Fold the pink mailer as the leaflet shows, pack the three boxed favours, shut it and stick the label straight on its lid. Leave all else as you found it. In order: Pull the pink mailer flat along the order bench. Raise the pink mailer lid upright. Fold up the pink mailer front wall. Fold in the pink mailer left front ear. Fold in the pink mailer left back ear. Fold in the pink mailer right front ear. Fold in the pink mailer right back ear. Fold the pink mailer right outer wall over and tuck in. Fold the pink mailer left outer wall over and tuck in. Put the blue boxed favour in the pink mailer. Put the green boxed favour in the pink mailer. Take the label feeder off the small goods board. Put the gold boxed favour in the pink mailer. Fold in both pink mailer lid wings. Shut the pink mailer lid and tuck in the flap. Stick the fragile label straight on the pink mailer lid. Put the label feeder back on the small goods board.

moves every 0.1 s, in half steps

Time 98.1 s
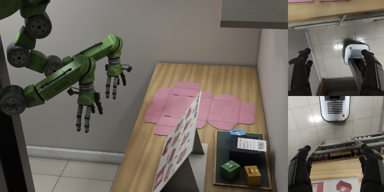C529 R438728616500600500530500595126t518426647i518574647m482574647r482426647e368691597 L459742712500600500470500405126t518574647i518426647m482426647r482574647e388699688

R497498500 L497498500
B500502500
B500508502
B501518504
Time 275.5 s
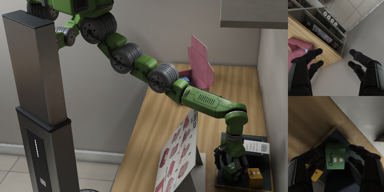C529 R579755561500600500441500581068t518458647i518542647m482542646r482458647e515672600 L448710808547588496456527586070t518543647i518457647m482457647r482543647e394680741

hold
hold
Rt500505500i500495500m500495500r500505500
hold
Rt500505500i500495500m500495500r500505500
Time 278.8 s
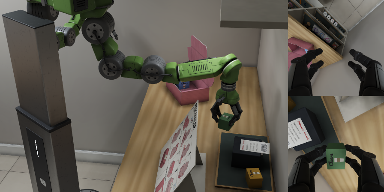C529 R582732620500600499415500553043t518471646i518530646m482529646r482470646e506677630 L448710808547588496456527586070t518543647i518457647m482457647r482543647e394680741

R477498610503476500500
R470498608500478500500
R468498609500478500500
R468500609501478501500
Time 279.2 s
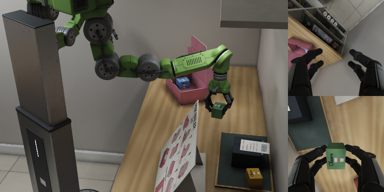C529 R577732643500600499408501538043t518471646i518530646m482529646r482470646e500679640 L448710808547588496456527586070t518543647i518457647m482457647r482543647e394680741

R471498609503476500500
R471500609503476500500
R471500609501476501500
R470500608501478501500e493506542 Le501498501
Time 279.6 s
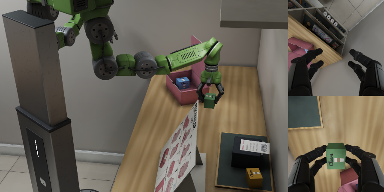C529 R572732664500600500403500524043t518471646i518530646m482529646r482470646e497679648 L448710808547588496456527586070t518543647i518457647m482457647r482543647e394680741

R470498608500478500500
R470500608501478499500
R471496609503476500500
R470500608501476501500
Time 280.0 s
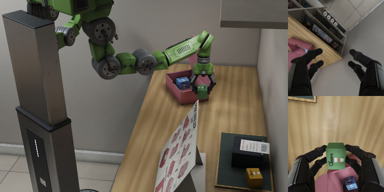C529 R565733690500600500400500505043t518471646i518530646m482529646r482470646e496680657 L448710808547588496456527586070t518543647i518457647m482457647r482543647e394679741

R470498608500478500500
R470498608501478499500
R470498608503476500500
R470500608503476500500
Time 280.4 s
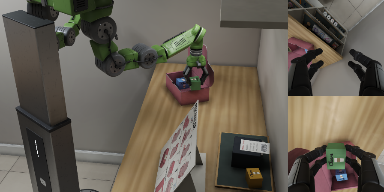C529 R560733713500600500401500489043t518471646i518530646m482529646r482470646e496677668 L448710808547588496456527586070t518543647i518457647m482457647r482543647e394679741

R470498608501478499500
R470498608500478500500
R471498607501476501500
R478498584503482500500
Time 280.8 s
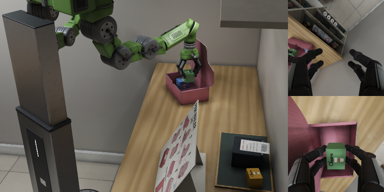C529 R554733736499600499404499472043t518471646i518530646m482529646r482470646e498672682 L448710808547588496456527586070t518543647i518457647m482457647r482543647e394679741

R489496541
R496498507501498499500
hold
hold
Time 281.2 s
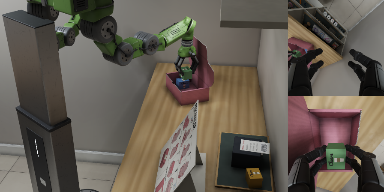C529 R552733742500600499405500468043t518471646i518530646m482529646r482470646e498670685 L448710808547588496456527586070t518543647i518457647m482457647r482543647e394679741

R500528494e503500500
R500558497
R499574499
R499572499
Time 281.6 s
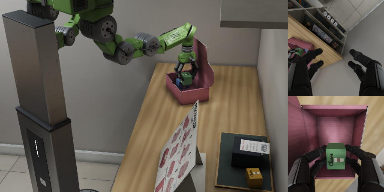C529 R552743741500600499405500468043t518471646i518530646m482529646r482470646e499672686 L448710808547588496456527586070t518543647i518457647m482457647r482543647e394679741

R499564496
R499552496
R499536496
R497522497
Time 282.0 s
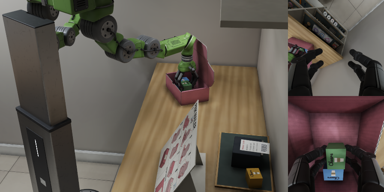C529 R552755741500600500405500469043t518471646i518530646m482529646r482470646e500675687 L448710808547588496456527586070t518543647i518457647m482457647r482543647e394679741

hold
R499500499
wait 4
R499498496
hold
